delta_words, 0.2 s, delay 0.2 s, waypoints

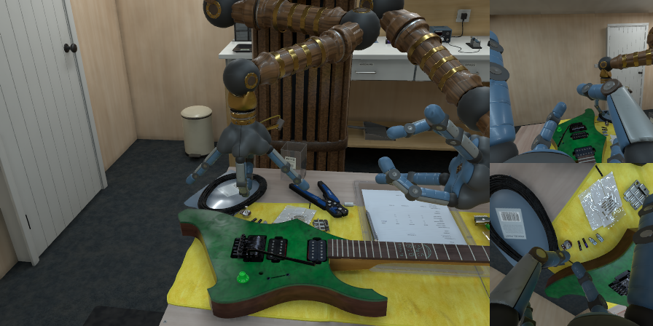R -16 541 941, 0 100 0, -17 0 -99, 12, tips 0 -17 178, 144 0 160, 0 14 177, -144 0 160. L 240 318 671, -93 -23 28, 36 -64 68, 36, tips 0 28 179, 145 0 159, 0 -28 179, -145 0 159. Camera 1532, -2 45 89, 100 4 0

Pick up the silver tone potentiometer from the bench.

R left 1 up 1 open 6t500497501i502500498m500505502r498500498 L left 1 up 1 away 1 tipaway 0 open 1t500500500i501500500m500500500r499500500
